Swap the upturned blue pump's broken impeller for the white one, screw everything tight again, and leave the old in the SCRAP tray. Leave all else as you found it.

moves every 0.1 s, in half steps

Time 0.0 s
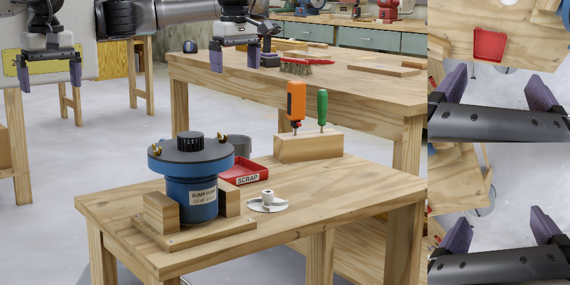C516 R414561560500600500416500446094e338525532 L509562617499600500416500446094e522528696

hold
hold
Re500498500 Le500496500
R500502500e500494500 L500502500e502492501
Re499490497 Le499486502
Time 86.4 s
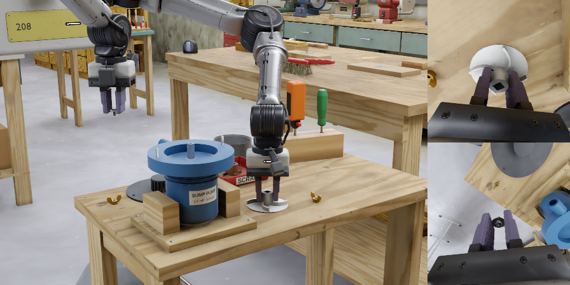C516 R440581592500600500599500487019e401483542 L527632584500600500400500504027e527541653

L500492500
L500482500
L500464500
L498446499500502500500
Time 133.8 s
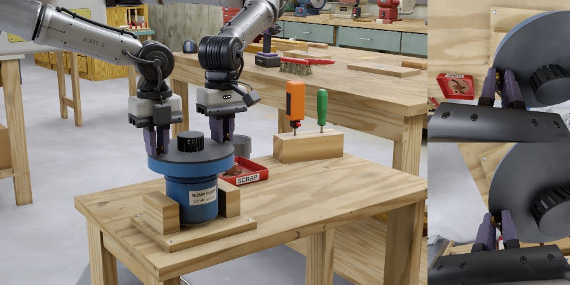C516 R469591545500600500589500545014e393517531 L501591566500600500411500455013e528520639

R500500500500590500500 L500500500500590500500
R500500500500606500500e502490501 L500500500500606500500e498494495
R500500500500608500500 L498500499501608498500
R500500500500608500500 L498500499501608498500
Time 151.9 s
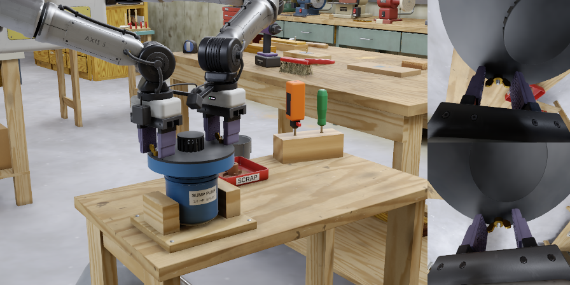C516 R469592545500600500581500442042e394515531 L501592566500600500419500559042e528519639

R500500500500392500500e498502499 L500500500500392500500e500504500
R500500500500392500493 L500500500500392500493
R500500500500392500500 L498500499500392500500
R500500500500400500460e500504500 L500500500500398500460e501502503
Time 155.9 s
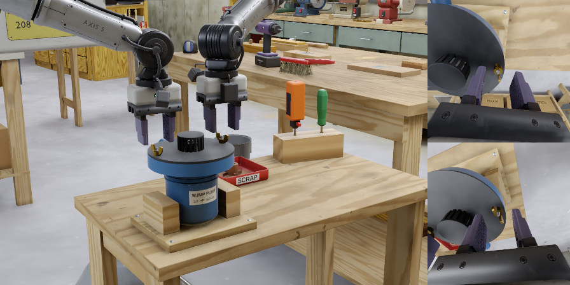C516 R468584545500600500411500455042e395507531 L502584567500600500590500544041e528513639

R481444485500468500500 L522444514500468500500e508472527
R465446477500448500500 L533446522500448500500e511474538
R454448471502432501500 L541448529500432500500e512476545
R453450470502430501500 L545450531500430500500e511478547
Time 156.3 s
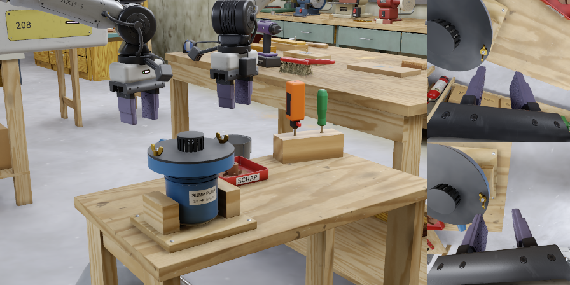C516 R460572539500600500437500423042e386500527 L510572572500600499563500577041e531507647

R460456474500436500500 L542456527502436501500e509482539
R472470480500452500500 L533470520502452501500e505486525
R483482486500470500500 L520482513500470500500
R489492494499486502500 L508492507500486500500
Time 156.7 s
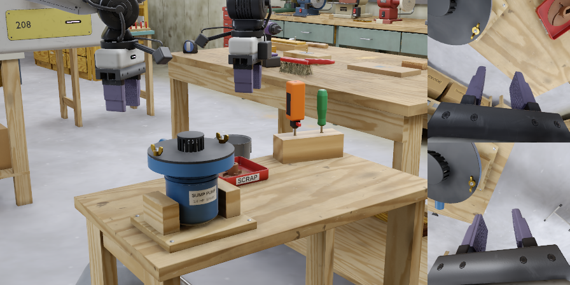C516 R454566535500600500464500407042e377497523 L516566576500600500536500593041e532504654

L502496501
R500500500
hold
hold
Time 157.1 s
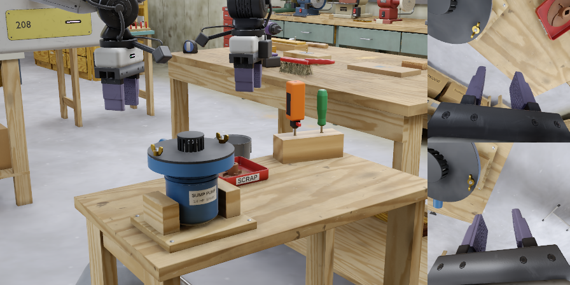C516 R454566535500600499464499407042e377496523 L516566576500600500536500593041e532503654

hold
hold
hold
hold
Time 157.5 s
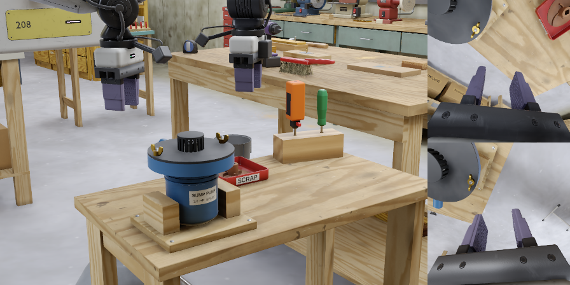C516 R454566535500600499464499407042e377496523 L516566576500600500536500593041e532503654

done
